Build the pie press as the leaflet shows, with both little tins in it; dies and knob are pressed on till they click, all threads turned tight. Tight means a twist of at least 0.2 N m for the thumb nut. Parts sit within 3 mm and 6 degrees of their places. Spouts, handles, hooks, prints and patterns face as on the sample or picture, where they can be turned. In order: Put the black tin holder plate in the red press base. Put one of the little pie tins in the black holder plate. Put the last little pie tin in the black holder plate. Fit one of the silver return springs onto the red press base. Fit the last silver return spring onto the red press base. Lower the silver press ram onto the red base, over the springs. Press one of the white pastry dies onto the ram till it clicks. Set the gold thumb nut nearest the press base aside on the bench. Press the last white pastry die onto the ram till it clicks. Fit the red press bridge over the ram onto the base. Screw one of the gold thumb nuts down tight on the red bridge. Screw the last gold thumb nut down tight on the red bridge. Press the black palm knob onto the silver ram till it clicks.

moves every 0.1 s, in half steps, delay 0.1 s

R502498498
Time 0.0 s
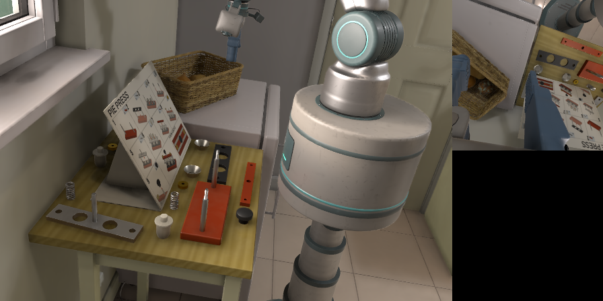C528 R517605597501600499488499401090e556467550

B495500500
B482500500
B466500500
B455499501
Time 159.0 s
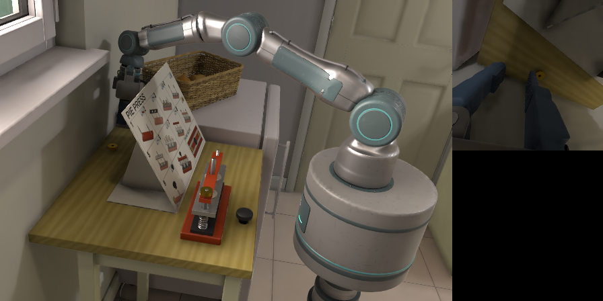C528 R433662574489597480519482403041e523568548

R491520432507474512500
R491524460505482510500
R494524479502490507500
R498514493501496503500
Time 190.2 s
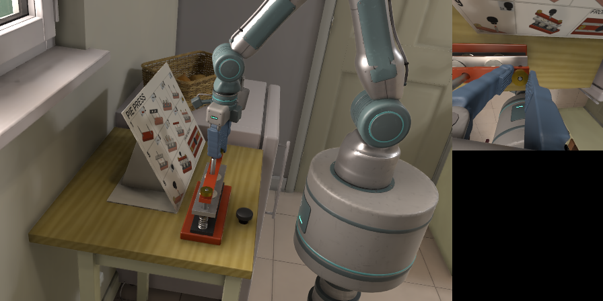C528 R513644517504600509542490590026e573507509

R512498490497614499500
R510498488497622500500
R509498484497626500500
R504498484497626501500
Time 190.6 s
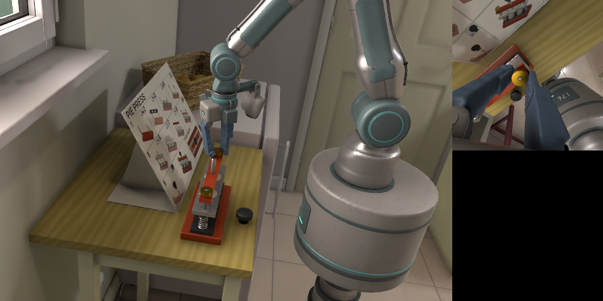C528 R515644515509599505592490537026e571508509

R501498484498626502500
R497498484498626502500
R494498485497626503500
R491498487497624504500
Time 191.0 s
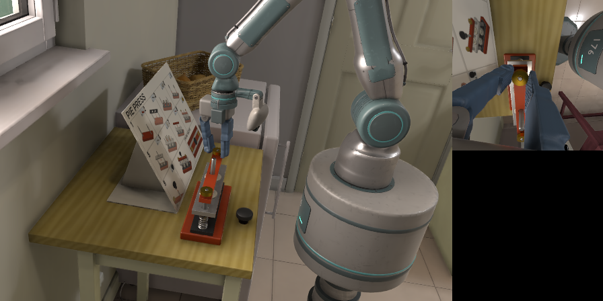C528 R514644511509599495581490442026e571508510

R488498489500624503500
R486498492499626502500
R485498495499626502500
R484498501500624502490
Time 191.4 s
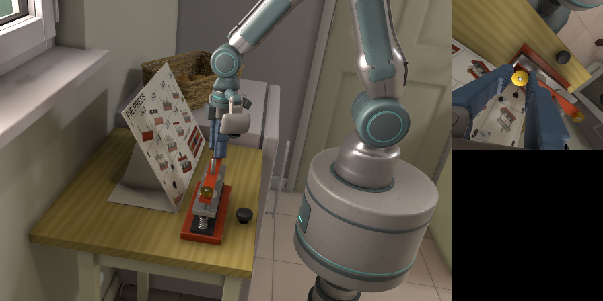C528 R512644510502600491517491402026e572507511

R484498505498624502500
R486498508499626502500
R488498511499626503500
R490498513500624503500
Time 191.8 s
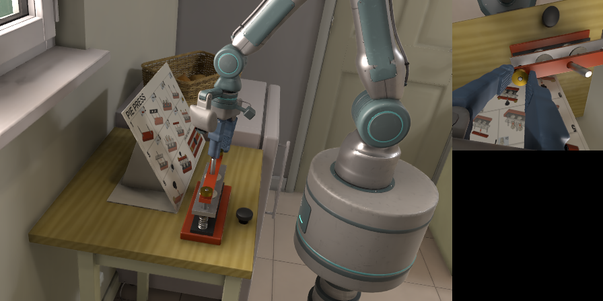C528 R509644510495600493435491424026e574507510

R495498514499622502500
R498498514499620502500
R501498515500620502500
R504498514500620502500
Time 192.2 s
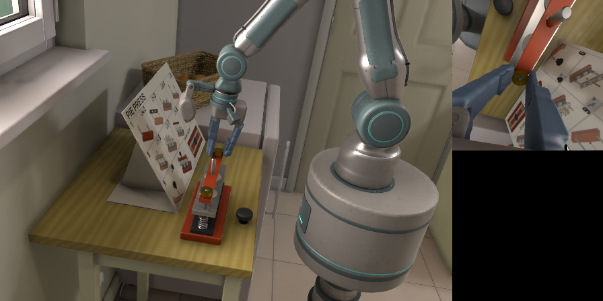C528 R508644513491600500400491500026e574507510

R507498513498622502500
R509498511499616503500
R510498507500600503500
R509498505500572503500
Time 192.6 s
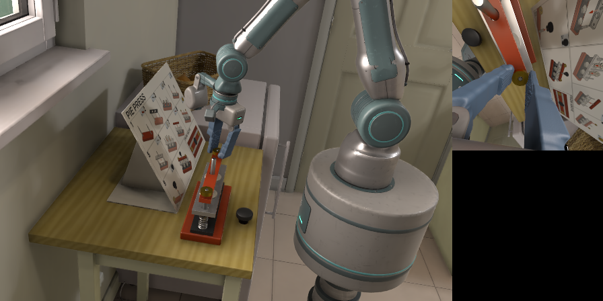C528 R509644516494600507433491574026e574507509

R505498503501538503500
hold
hold
R500498500501500503519
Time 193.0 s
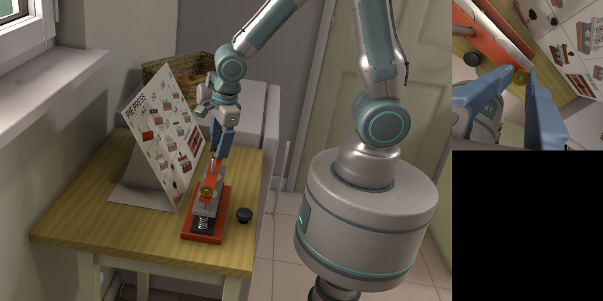C528 R510644517497600509461491592026e573507509

hold
hold
R503498499
R503498499500496500500
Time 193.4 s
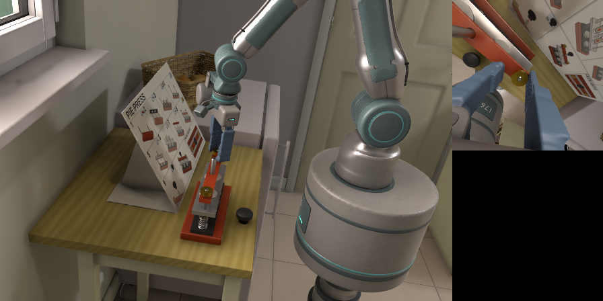C528 R510644517496600509462491592045e573507509

R497496503500474500500
R491496505500448500500
R486496502502418501500
R483498493502398501500
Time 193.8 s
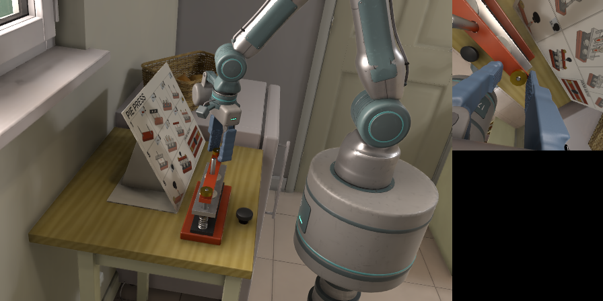C528 R509644517495600508446491584045e574507509

R487498485501386501500
R492498479500382500500
R498496477500382500500
R503498477500382500500
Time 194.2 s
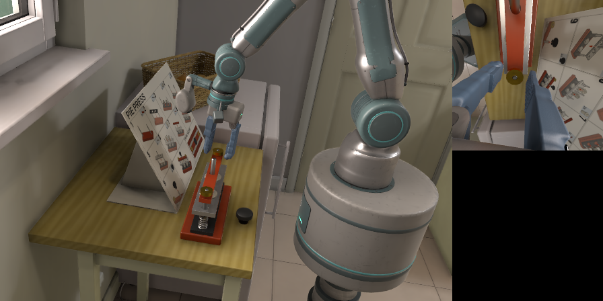C528 R506644514491600502403490523045e573507510

R507498478502382500500
R512498480502382500500
R517498481500384500500
R520498485500384500500
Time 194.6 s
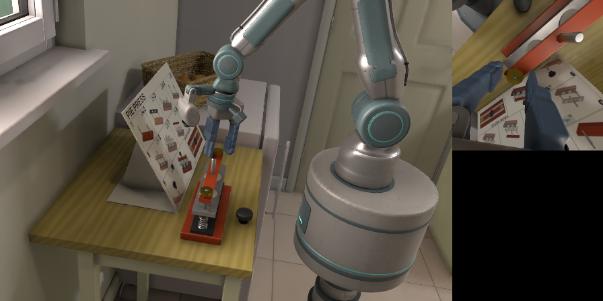C528 R506644510492600496417491444045e573507510

R523498489500382500500
R523498492500382500500
R525498497500382500500
R525498502502384500500
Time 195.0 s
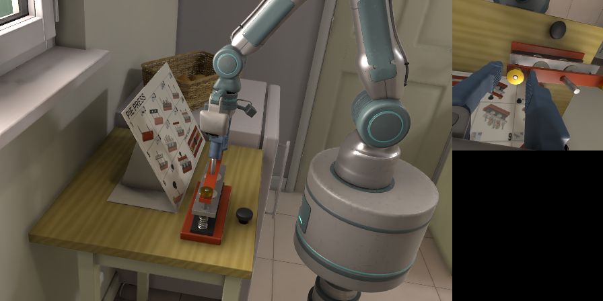C528 R510644507498600491485490402045e573507510

R524498507502384498500
R522498510502384499500
R515500514501394498500
R510498516500410500500
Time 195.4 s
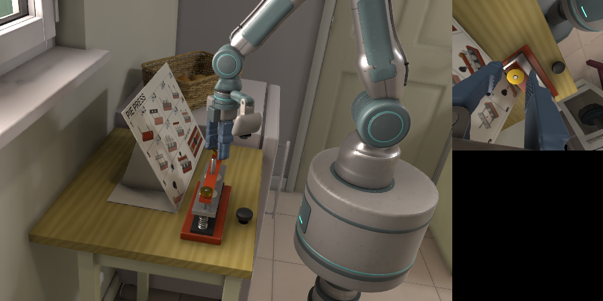C528 R515644509506600493561491422045e573507510

R500498516500436500500
R496498512500460500473
R495500507502482499500
hold
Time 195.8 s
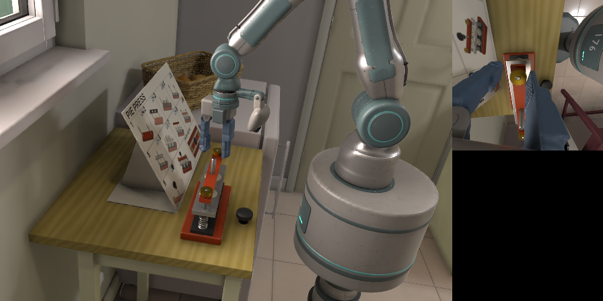C528 R515644511509600496591490460045e572508510

hold
R502498499501500502500
R502498499
R502498499501504502500
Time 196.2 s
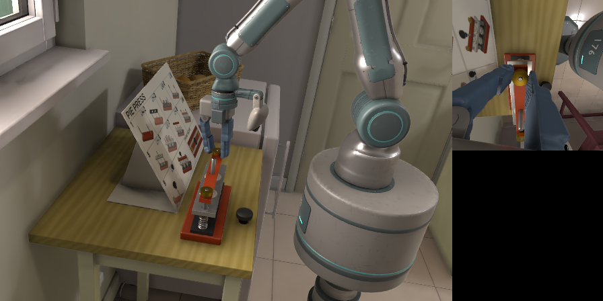C528 R515644512509600496592490462026e571508510

R499498496501534502500
R496498491501572502500
R493498490498602501500
R490498490498614501500
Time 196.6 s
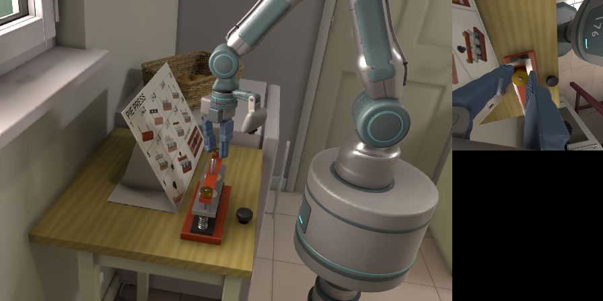C528 R514644511508600494575490435026e571508510

R488498492499618501500
R485498493499620502500
R486498497499620502500
R484498500498620502500
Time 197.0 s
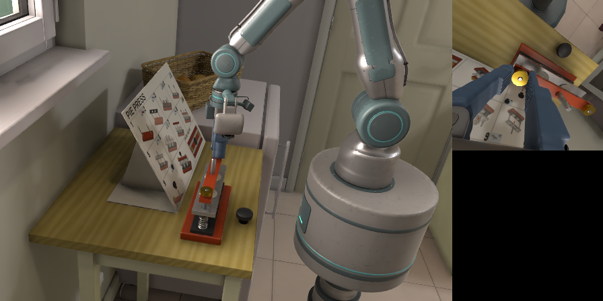C528 R512644510501600491502491400026e572507511

R486498503498620502500
R487498506499620502500
R490498510499620503500
R492496512500620503500
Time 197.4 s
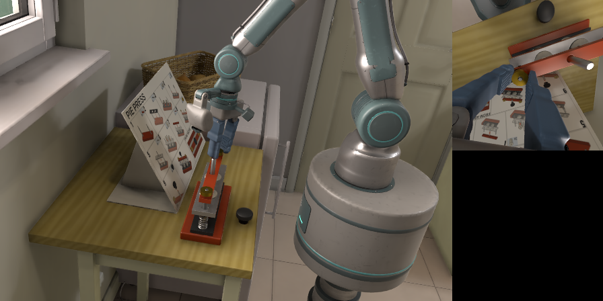C528 R509645511494600494427491433026e573507510

R495498514498620503500
R498498514498618504500
R501498513499608504500
R504498512500596502500
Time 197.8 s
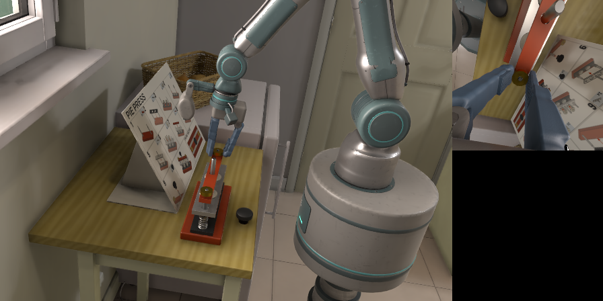C528 R508645513492600501401492509026e574507510

R504498510500580502500
R504498507499568503500
R505498506499554503500
R505498504499546503500
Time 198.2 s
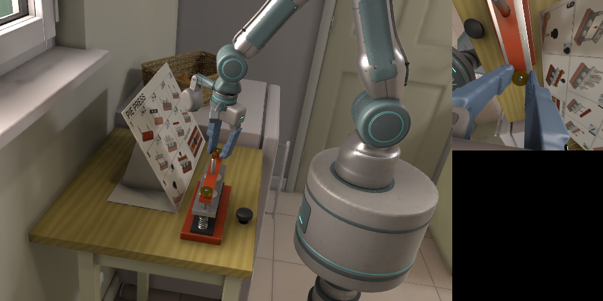C528 R508645515493600505419491559026e574507509

R505498504501536502500
R503498503501530501500
R503498503501518501500
R501498501500510503500
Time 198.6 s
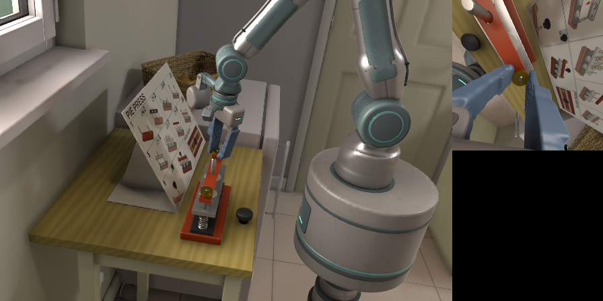C528 R509645516495600507435491575026e574507509

hold
hold
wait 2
R502498501502504501514
hold
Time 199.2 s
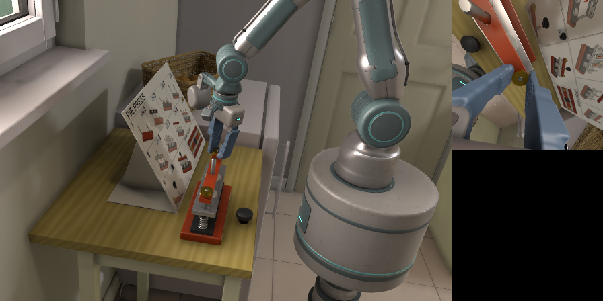C528 R509645516494600507435491576026e574507509

hold
R503498500
R502496501
R499496504
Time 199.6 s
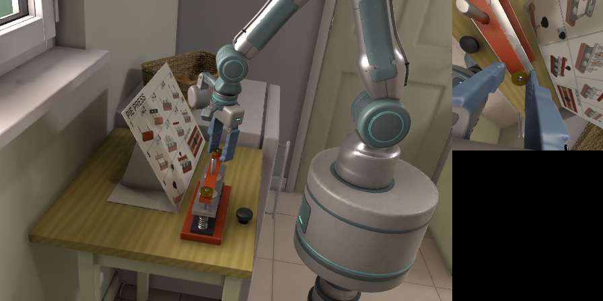C528 R509645516494600508437490577041e574507509

R496496507
hold
hold
hold
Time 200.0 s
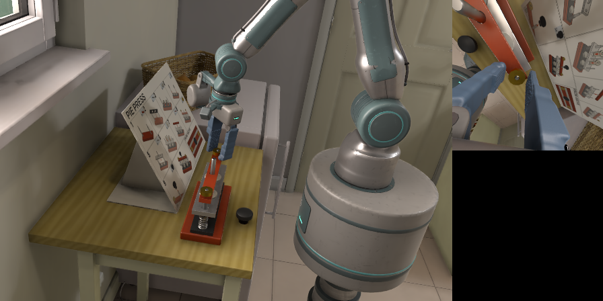C528 R508644517494600508437490577041e573507509

R503476500500498500500
R502456501500494500500
R504444508498480499500
R506452518495462496500
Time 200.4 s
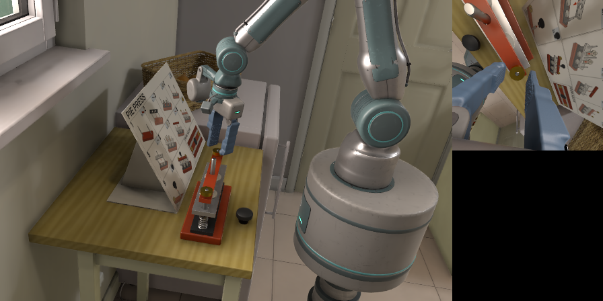C528 R508639517494600507434490575041e577506509

R502474530494442495500
R500498535495426494515
R497520537495418496500
R495532537495418498500
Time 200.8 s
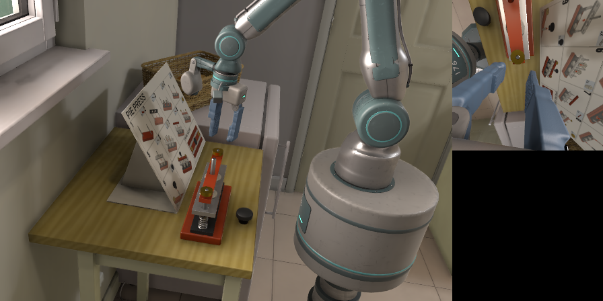C528 R508635523496600501409496541041e580505512

R495542534496418501500
R494546532495416503500
R494552528494416504500
R491554529493416505500
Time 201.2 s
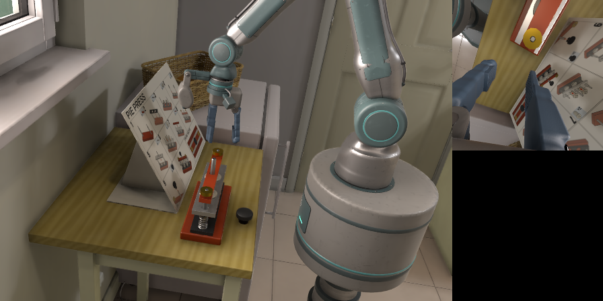C528 R507644530497600493401496484056e572508517

R489560526494418507500
R489562526494418508500
R488564523495424509500
R488562521495434509500
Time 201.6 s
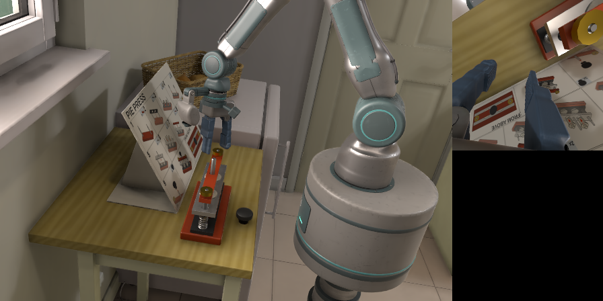C528 R504657535498599487426489433056e560515525

R490560515497448508500
R491556512498462507500
R493546507500478504500
R495534503499490503500
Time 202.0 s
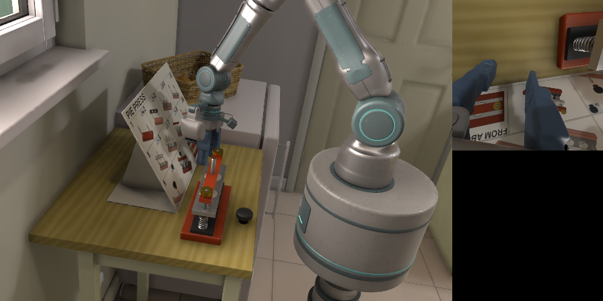C528 R502670539498598483453484413056e550523531

R499516498
hold
hold
R489496501
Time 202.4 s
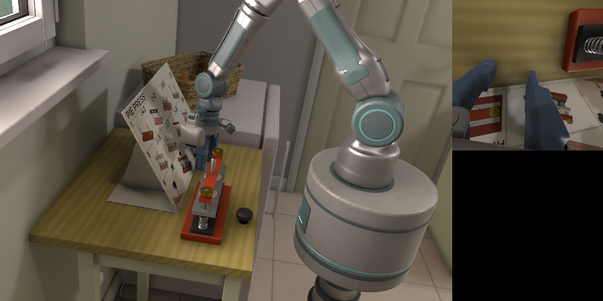C528 R501673539498598482455483412056e547526533

R477498502
R468498502
R468498502
R466498503
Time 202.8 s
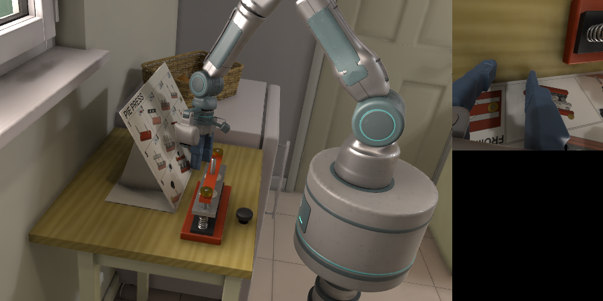C528 R497673539498598482455483412056e545528533

R466498503
R472500502
R480500501
R489500501
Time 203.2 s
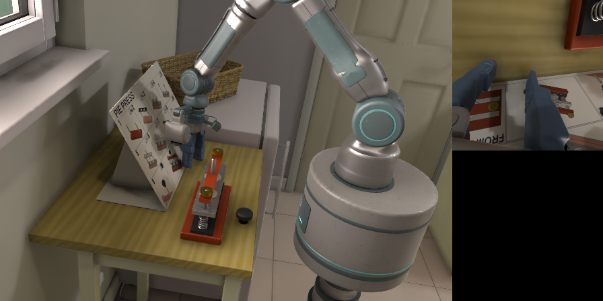C528 R491673540498598482455483412056e542530533

hold
hold
hold
R507478497502498499500
R515456495
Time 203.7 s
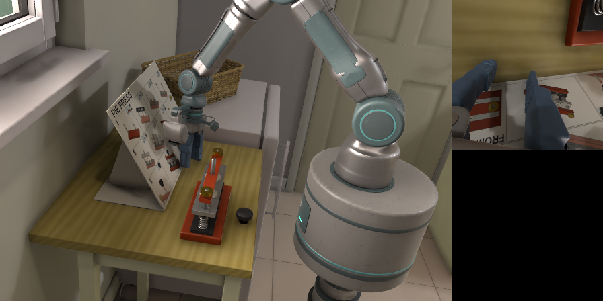C528 R489673540498598482455483412056e542531533

R544438486504496498500
R575434476504492498500
R598436463505488497500
R606444457506488495500
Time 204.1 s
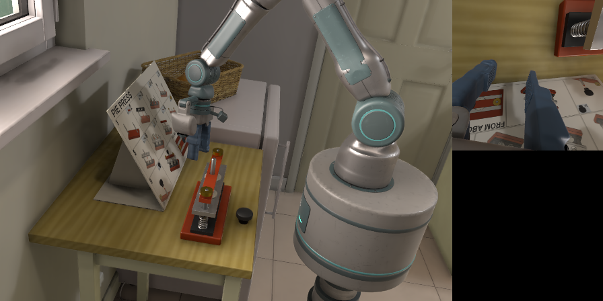C528 R497663538499599484458485410056e551522529

R601456451507486495500
R591466446506486493500
R578474441504488494500
R567480432504488494500
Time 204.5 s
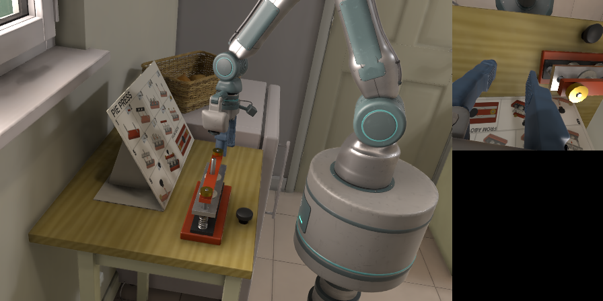C528 R517653529502599489466491406056e567510520

R556486421504488494500
R545494407505486494500
R533504389503486495500
R526514376503484495500
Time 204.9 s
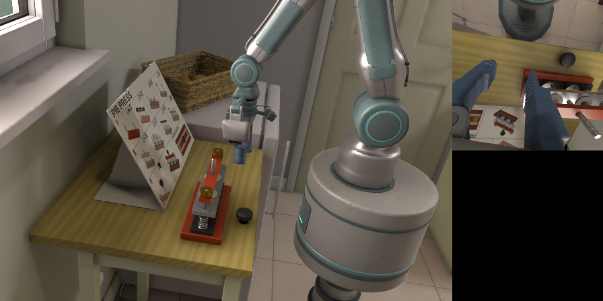C528 R528651513506600494474495404056e576506512

R518524375503484493500
R511530383503486495500
R505536404501490496500
R503540427500492498500
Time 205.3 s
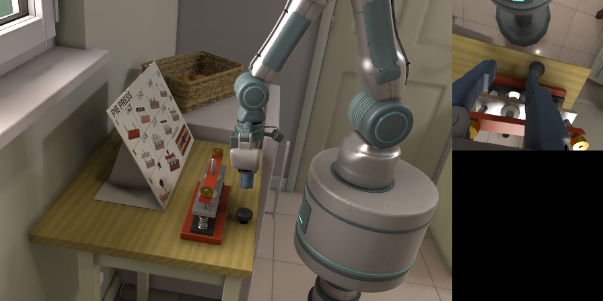C528 R532655489510599499484500401056e572508500

R502538457498494498500
R499530478
R501516494
R502506498
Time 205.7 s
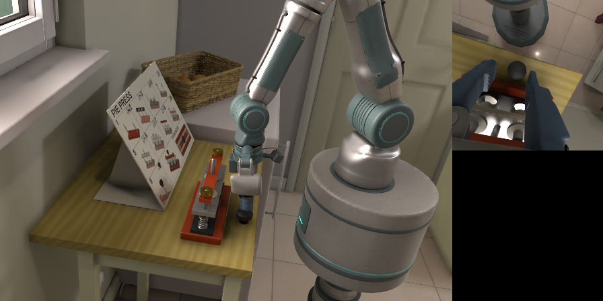C528 R532662479512599500489501401056e564512492

hold
hold
hold
hold
R500498504
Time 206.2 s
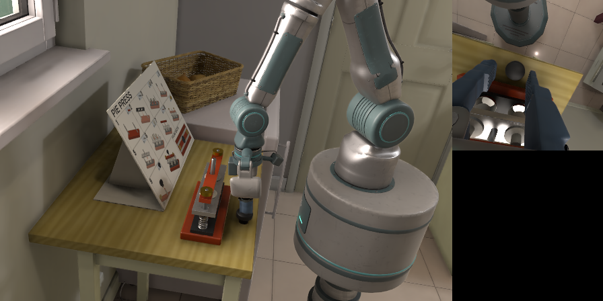C528 R532664478512599499489500401056e563513492

hold
hold
hold
R502514504
R500528504
